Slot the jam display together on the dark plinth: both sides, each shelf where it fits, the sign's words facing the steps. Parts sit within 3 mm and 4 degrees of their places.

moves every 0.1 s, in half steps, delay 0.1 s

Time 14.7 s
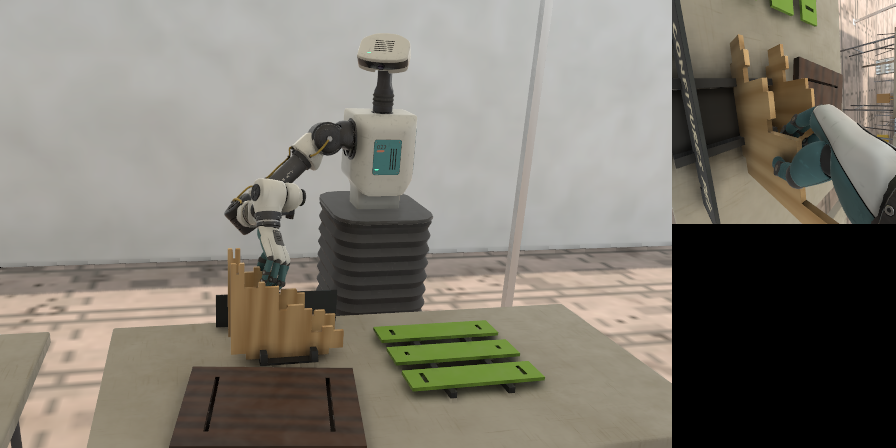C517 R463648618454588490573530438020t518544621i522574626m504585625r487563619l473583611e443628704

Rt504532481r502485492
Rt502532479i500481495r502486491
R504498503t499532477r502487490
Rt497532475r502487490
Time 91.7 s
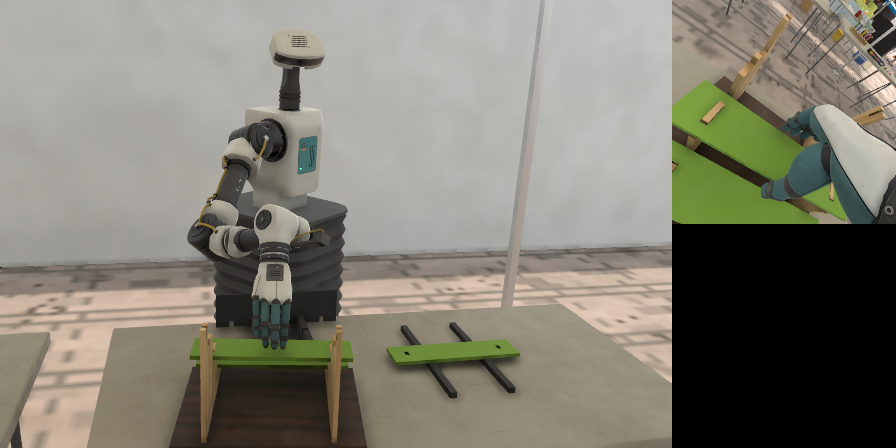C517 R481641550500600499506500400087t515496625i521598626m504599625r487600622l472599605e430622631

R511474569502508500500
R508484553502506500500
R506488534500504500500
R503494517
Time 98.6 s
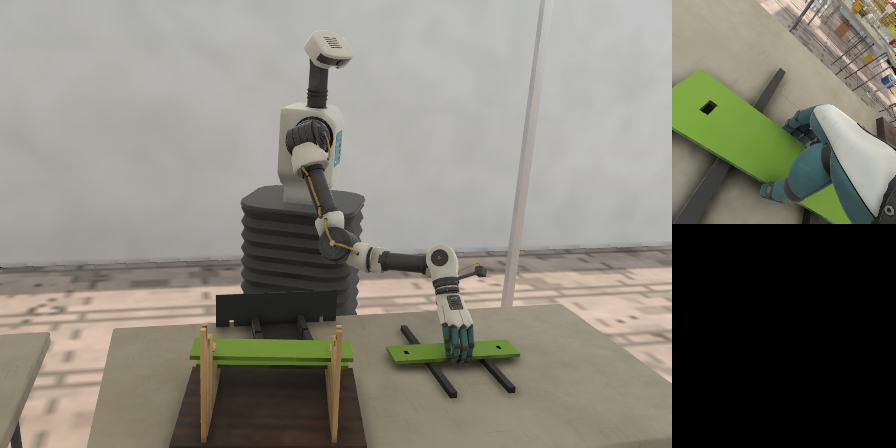C517 R585681604500600500524500403069t516504625i521588625m503588625r487588622l473585609e511639673

R500480502
R498462502
R495448503500498500500
R493430503
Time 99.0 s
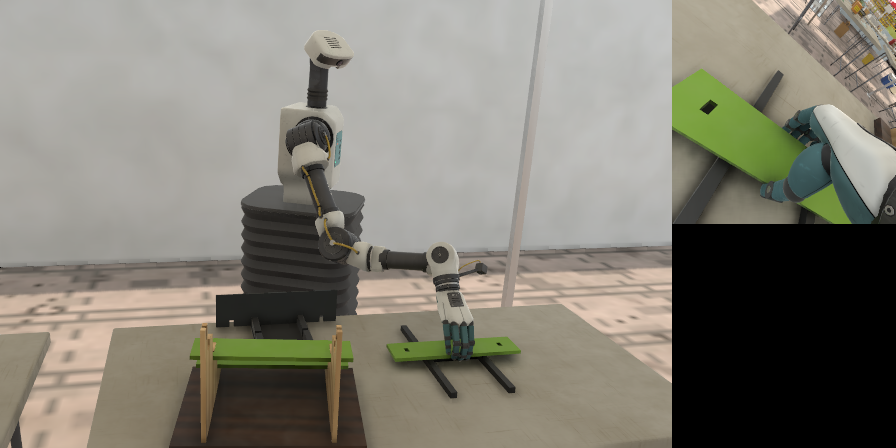C517 R585675604500600500524500403069t516504625i521588625m503588625r487588622l473585609e511638671

R491416504500498500500
R489408504500496500500t500545492r501492500
R485404505500494500500
R483398505500494500500
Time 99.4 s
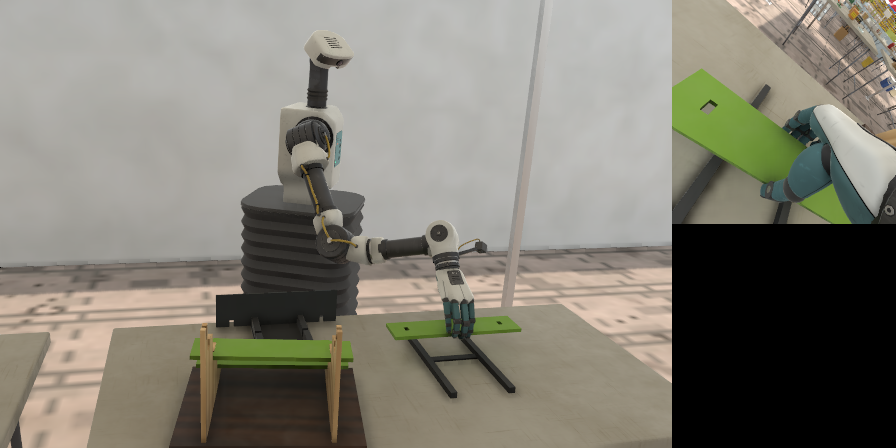C517 R583660605501600500526500403069t516504625i521588625m503588625r487588622l473585609e508634666

R483394505500494500500
R485396505500494500500
R485402505500494500500
R487416506
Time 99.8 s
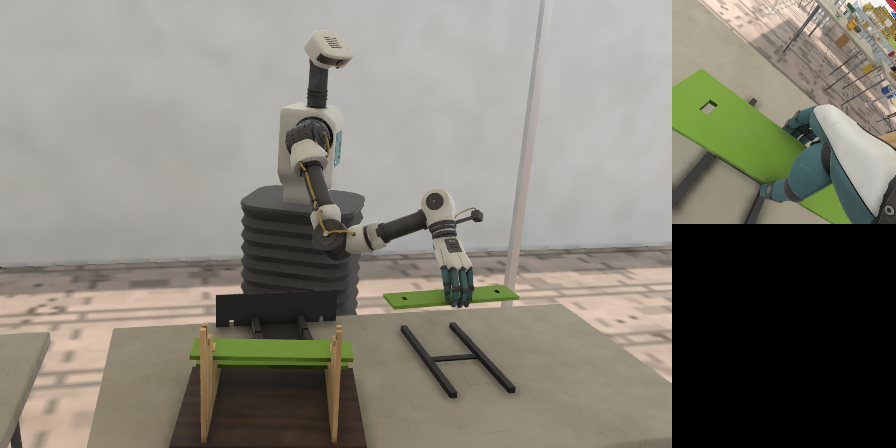C517 R580638605501600500531500405069t516504625i521588625m503588625r487588622l473585609e507628659

R489430506500496500500
R491452504t499545491i500474497m501487498
R493468503
R497484504
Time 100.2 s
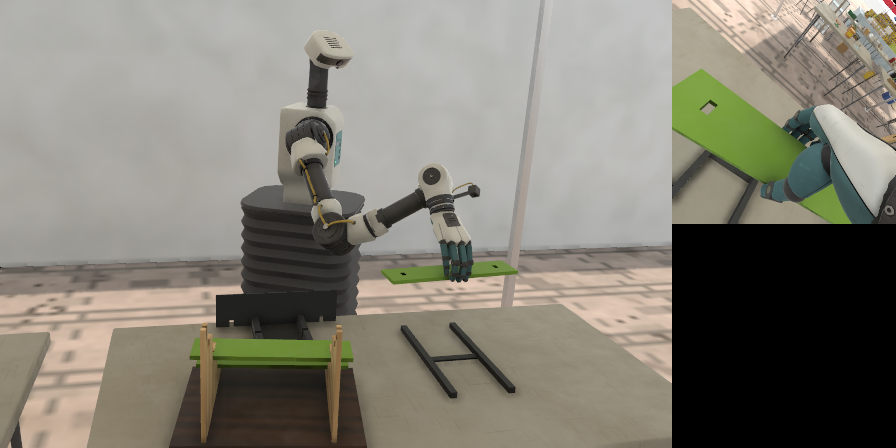C517 R578627606501600500532500405069t515504625i521588625m504588625r487588622l473585609e508624655

hold
hold
hold
B499499499
B497495497
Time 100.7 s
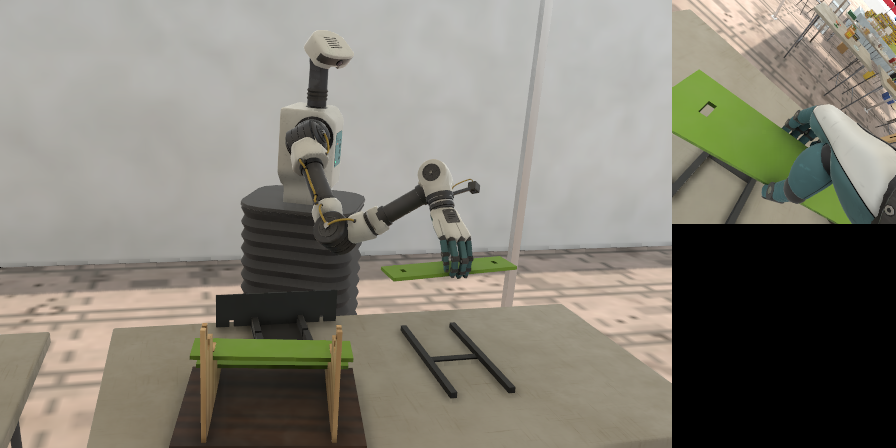C517 R578627606501600500532500405069t514504625i521588625m504588625r487588622l473585609e508624655

B495490494
B492485490
B489480486
B486475483
